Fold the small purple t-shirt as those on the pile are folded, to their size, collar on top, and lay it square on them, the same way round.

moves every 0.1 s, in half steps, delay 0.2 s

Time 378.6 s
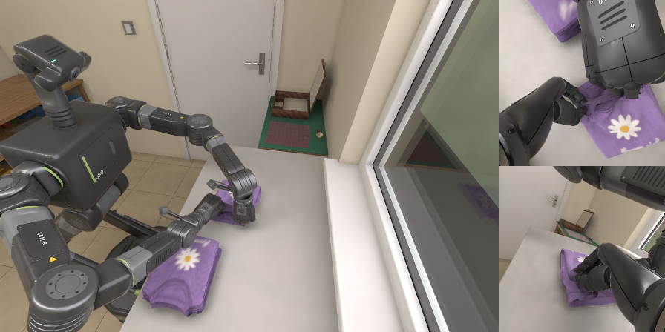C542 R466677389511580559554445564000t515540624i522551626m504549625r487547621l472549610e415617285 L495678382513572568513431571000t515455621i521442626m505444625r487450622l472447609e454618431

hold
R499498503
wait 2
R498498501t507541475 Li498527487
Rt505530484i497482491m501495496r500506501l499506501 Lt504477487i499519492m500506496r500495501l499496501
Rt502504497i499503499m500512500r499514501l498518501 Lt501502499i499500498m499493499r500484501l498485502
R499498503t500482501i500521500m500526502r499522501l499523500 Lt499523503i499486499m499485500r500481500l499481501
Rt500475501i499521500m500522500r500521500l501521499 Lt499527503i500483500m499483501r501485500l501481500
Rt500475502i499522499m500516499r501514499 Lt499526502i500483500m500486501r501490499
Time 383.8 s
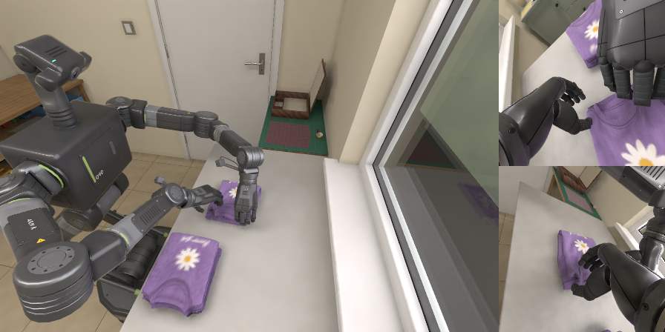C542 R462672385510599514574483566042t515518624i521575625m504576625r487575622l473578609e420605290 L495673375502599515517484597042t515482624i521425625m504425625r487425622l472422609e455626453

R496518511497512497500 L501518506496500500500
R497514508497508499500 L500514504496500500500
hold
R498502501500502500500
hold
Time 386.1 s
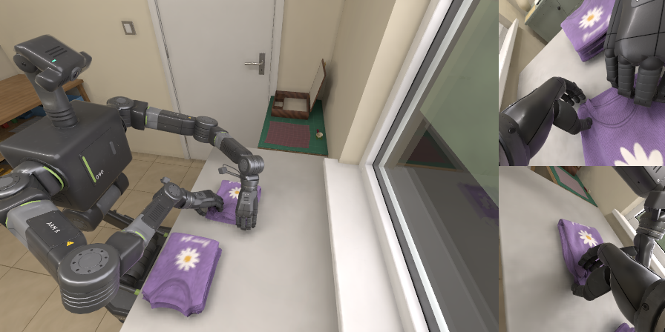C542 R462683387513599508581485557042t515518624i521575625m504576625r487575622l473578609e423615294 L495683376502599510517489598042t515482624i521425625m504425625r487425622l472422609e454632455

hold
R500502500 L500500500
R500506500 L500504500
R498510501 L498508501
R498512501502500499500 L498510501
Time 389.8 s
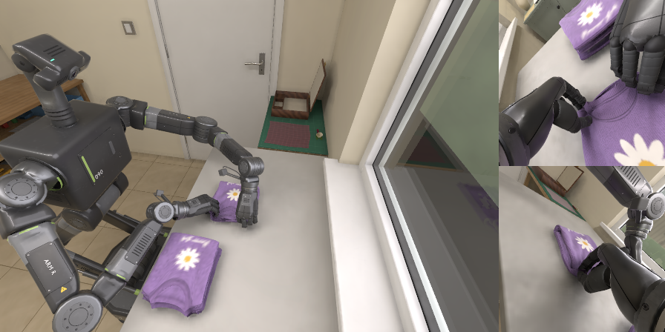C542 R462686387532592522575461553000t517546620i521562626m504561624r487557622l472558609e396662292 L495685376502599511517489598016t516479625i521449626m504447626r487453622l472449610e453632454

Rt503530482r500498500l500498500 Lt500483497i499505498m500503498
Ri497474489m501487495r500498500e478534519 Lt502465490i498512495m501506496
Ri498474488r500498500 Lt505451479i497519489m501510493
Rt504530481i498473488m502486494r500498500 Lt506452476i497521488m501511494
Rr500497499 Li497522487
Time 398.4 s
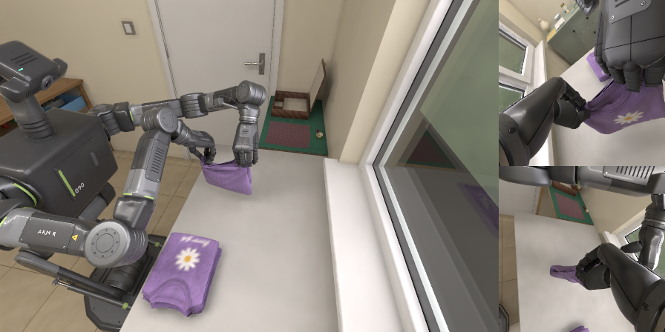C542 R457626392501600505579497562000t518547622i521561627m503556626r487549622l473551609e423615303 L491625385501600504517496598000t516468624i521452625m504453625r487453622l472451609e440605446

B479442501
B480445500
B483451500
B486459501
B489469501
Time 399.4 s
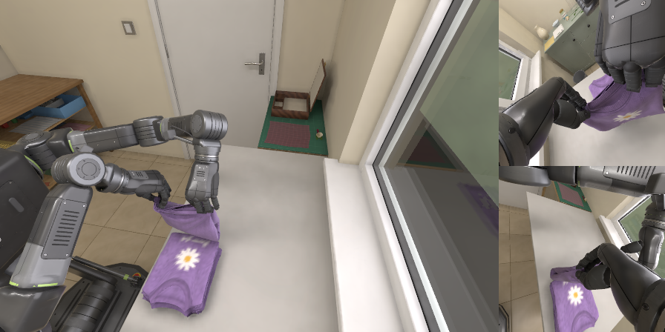C542 R435626352501600505578496562000t518547622i521561627m503556626r487549622l473551609e403615266 L468625344501600504517496598000t516468624i521452625m504453625r487453622l472451609e419605409

hold
hold
hold
hold
hold
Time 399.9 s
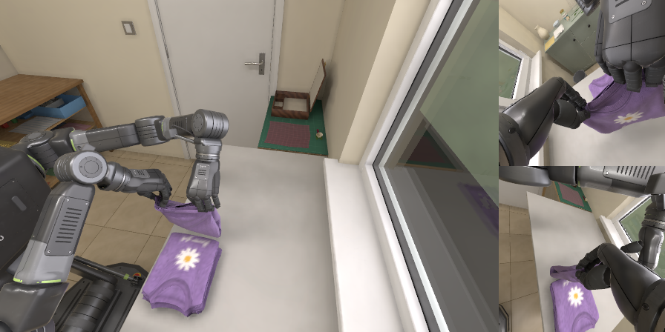C542 R435626353501600505578497562000t518547622i521561627m503556626r487549622l473551609e403615266 L468625345501600504517496599000t516468624i521452625m504453625r487453622l472451609e419605409

hold
hold
hold
hold
hold
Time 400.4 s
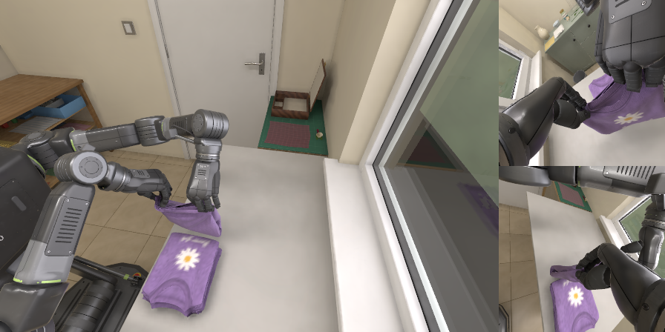C542 R435626353501600505578497562000t518547622i521561627m503556626r487549622l473551609e403615266 L468625346501600504517496599000t516468624i521452625m504453625r487453622l472451609e419605409

hold
hold
hold
hold
hold
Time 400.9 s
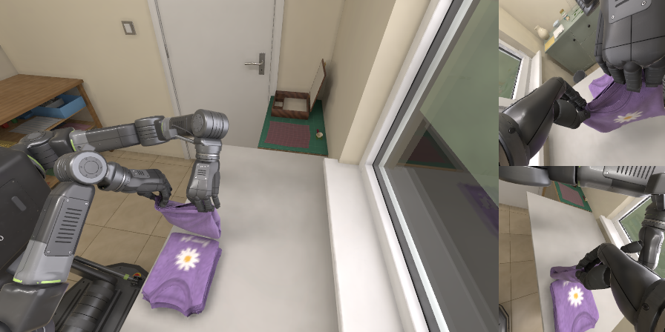C542 R435626353501600505578497562000t518547622i521561627m503556626r487549622l473551609e403615266 L468625346501600504517496599000t516468624i521452625m504453625r487453622l472451609e419605409

hold
hold
hold
hold
hold
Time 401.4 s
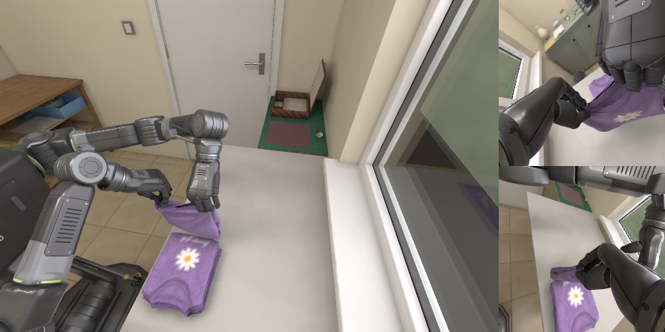C542 R435626353501600505578497562000t518547622i521561627m503556626r487549622l473551609e403615266 L468625346501600504517496599000t516468624i521452625m504453625r487453622l472451609e419605409

hold
hold
hold
hold
R498500495500498500500 L497500499
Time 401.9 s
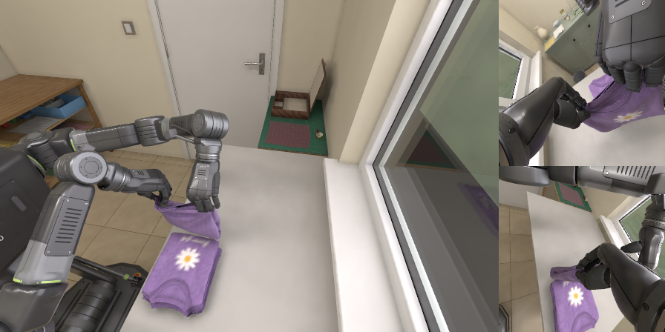C542 R435626353501600505578497562000t518547622i521561627m503556626r487549622l473551609e403615266 L468625346501600504517496599000t516468624i521452625m504453625r487453622l472451609e419605409

R499504492500496500500 L497504499
R498510490502492499500 L499508498500498500500
R496512486502490499500 L499512498502496499500
R497516484501492497500 L499516498
R496518482501492497500e492508473 L499518498502498499500
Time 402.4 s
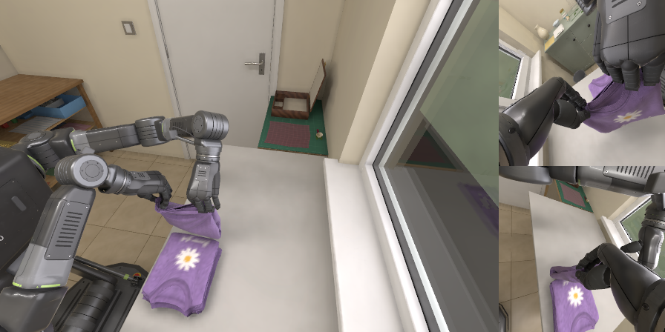C542 R435628351501600505576496565000t518547622i521561627m503556626r487549622l473551609e402617264 L469627346501600504516496599000t516468624i521452625m504453625r487453622l472451609e419606410

R496520482502494499500e493502468 L498518496
R495518483504498498500e493502468 L498518495504500498500
R495518483504500498500 L496518486505500498500
R495516483504500498500 L494516481506500499500
R495516483506500499500 L492516477508500499500
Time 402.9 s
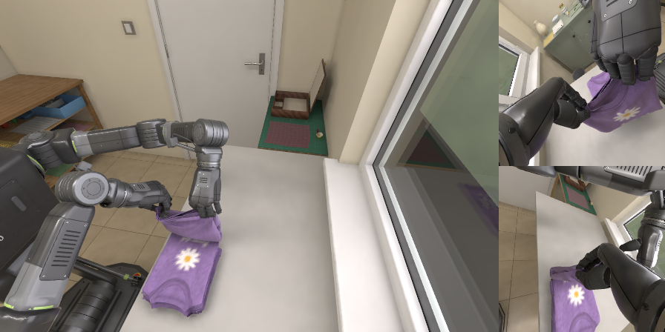C542 R435633347502600507572494569000t518547622i521561627m503556626r487549622l473551609e400619256 L469632345501600506514493599000t516468624i521452625m504453625r487453622l472451609e419609410

R492516482506500499500 L494516476508500499500
R494514481506500499500 L493514475505500498500
R494514481 L493512475505500498500
R496512480504502500500 L493510475508500499500
R494510481506502499500 L493508475508502499500
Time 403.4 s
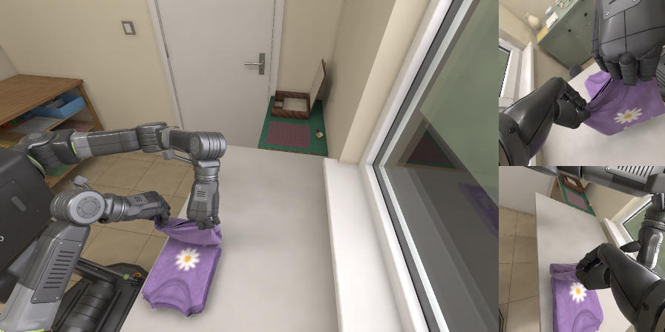C542 R434638343503599512572490569000t518547622i521561627m503556626r487549622l473551609e397625250 L468637339502599512514487598000t516468624i521452625m504453625r487453622l472451609e420610405

R494508481506502499500 L492508477506502499500
R495504483 L494506481504502498500
R496502486503502501500 L495502483504502498500
R496500491 L495500489
R496500495502500499500 L498498495
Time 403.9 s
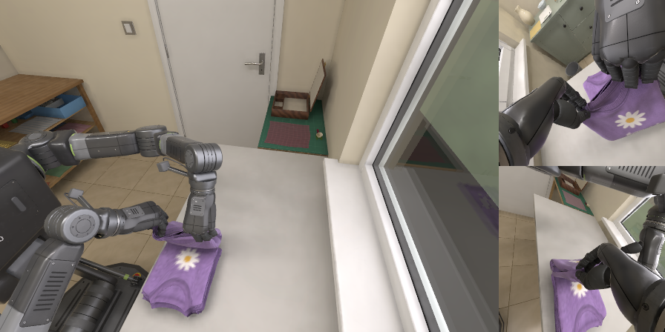C542 R433640338503599516573487567000t518547622i521561627m503556626r487549622l473551609e394628244 L467640333503598518516482597000t516468624i521452625m504453625r487453622l472451609e421610400

R497498499
L497498499
hold
hold
hold
L498498501
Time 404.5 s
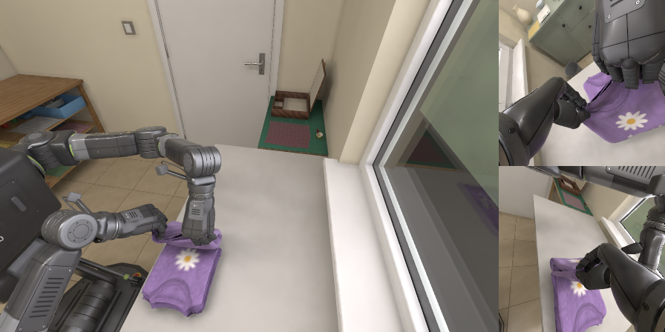C542 R433641337503598517573486567000t518547622i521561627m503556626r487549622l473551609e394629244 L467640332504598519516481597000t516468624i521452625m504453625r487453622l472451609e421610399

R498498501
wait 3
R497498497 L497498497502500499500
R497498493503500501500 L495498493
R495498489504502500500 L494498487504500500500
R494498487506502499500 L495498483506500499500
R495498483 L495498478505500498500
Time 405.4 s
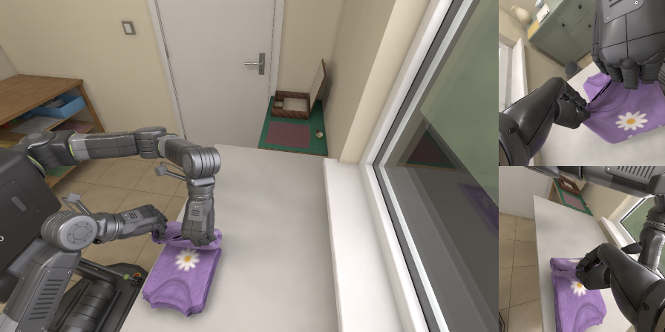C542 R433641336503598519573485566000t518547622i521561627m503556626r487549622l473551609e393629242 L466640331503598520516480597000t516468624i521452625m504453625r487453622l472451609e421609398

R494498481506500499500 L494496476505500498500
R494498481506500499500 L493496475508500499500e500482470
R494500481506502499500 L491498475508500499500
R495498483506502499500 L493498479505498498500
R495498485506500499500i498468485 L495498483504500498500
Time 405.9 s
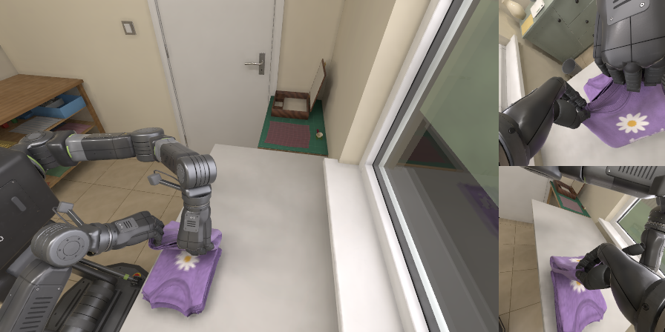C542 R432641332504597524574481565000t518547622i521561627m503556626r487549622l473551609e389632237 L465640325505596526515473595000t516467624i521452625m504453625r487453622l472451609e422606391

R495498489 L496496486504500498500
R497500493502500499500 L496498491
R497498497 L497498497502500499500
L498498501
hold
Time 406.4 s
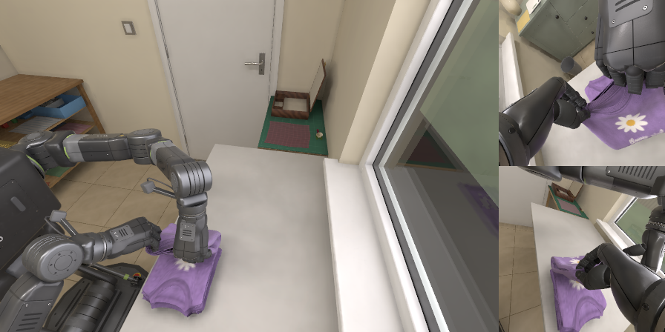C542 R431641329505596527574478564000t518547622i521561627m503556626r487549622l473551609e386633234 L465640322505596529515470594000t516467624i521452625m504453625r487453622l472451609e422605388

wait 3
R498500496502502499500 L497500497
R497504493 L496504491503500501500
R495510489504502500500 L495510485506500499500
R495514485506502499500 L494514481508500499500
R496518480508502499500 L493518479508500499500
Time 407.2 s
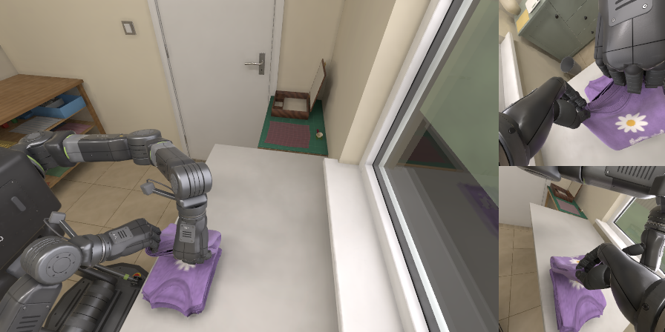C542 R431642328505596528574478563000t518547622i521561627m503556626r487549622l473551609e385635232 L464641321505595530515469594000t516467624i521452625m504453625r487453622l472451609e422605385

R493520479508502499500 L494520476507500497500
R493524479508502499500 L494522476507500497500
R494524481508502499500 L492524477510500498500
R495524483507502501500 L494524481510502498500
R495524483507504501500 L494524481508502499500
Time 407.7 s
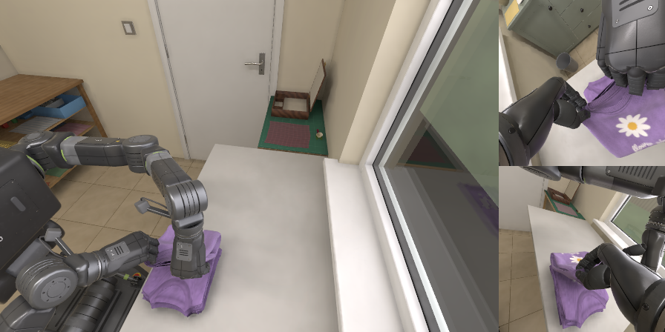C542 R430647323507594534575473560000t518547622i521561627m503556626r487549622l473551609e378640227 L464646315506593536514463592000t516467624i521452625m504453625r487453622l472451609e421606379

R495524485508504499500 L495526483508500499500
R495526485508502499500 L495528483508500499500
R494528487506502499500 L493526484508502499500e493498468
R494528487506502499500 L493526484508502499500e491494469
R494526492506502499500 L495524489507500497500e493498470
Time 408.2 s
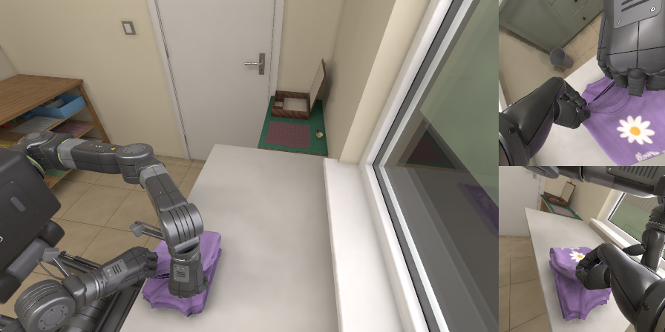C542 R430654319508591541577468556000t518547622i521561627m503556626r487549622l473551609e370645222 L463653310507589544515455588000t516467624i521452625m504453625r487453622l472451609e420608370

R496522491506502499500e474518496 L496522491505500498500
R496516495 L495516493504502498500
R497512497503500501500 L497512497504502500500
hold
L498500501
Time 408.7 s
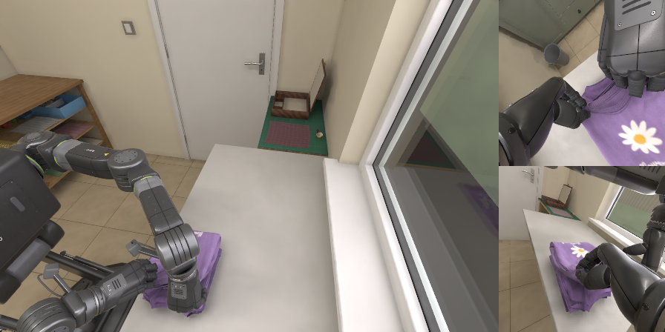C542 R429661316509589546577465553000t518547622i521561627m503557626r487549622l473551609e362650219 L462660306509586550515449585000t516467624i521452625m504453625r487453622l472451609e417609363

R499498503
hold
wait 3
R500498504 L498498505
hold
hold
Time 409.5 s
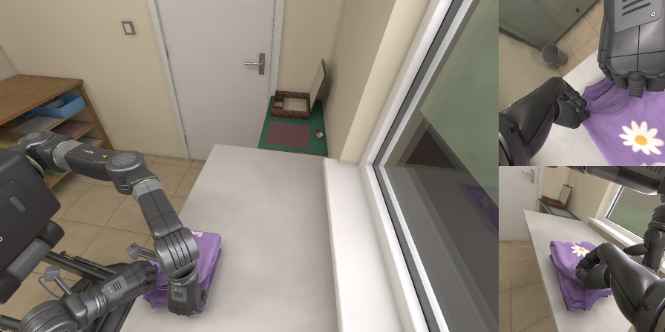C542 R429661315508588546578465553000t518547622i521561627m503557626r487549622l473551609e362650219 L462661306509586551516448584000t516467624i521452625m504453625r487453622l472451609e417609362

hold
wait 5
R498500501 L498500501
R497504499502502499500 L497504499502500499500
R497508497 L497508497504500498500
R496512495504500500500 L496512495505500498500
